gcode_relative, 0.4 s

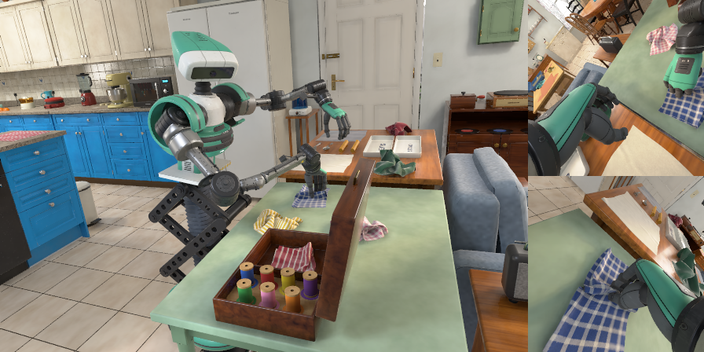R 458 53 16, 0 1 -100, -8 100 1, 0, tips 14 37 125, 21 51 126, 4 52 126, -12 47 122, -28 49 110. L 516 229 210, -1 0 -100, -87 49 1, 50, tips 15 -14 124, 21 -79 125, 4 -79 125, -13 -80 121, -27 -81 109. Base. Camera 812 -1269 564, -37 87 -32, 93 36 -9

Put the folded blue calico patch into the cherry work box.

T1 G91 G1 X-0.2 Y0.4 Z15.4 A0.0 B0.0 C0.0 S0.3
T2 G91 G1 X0.0 Y0.0 Z0.0 A0.0 B0.0 C0.0 S50.6
